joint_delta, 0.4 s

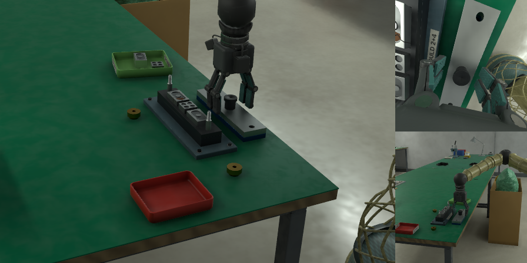R joints 107 33 70 109 101 76 -31, 682 -37 41, 0 1 -100, -97 -24 0, 74. Torso joints 462. Base. Camera 1086 1313 716, -21 -86 -47, -98 21 4

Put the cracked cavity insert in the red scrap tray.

R541500528459555551458481 T499 B500500500
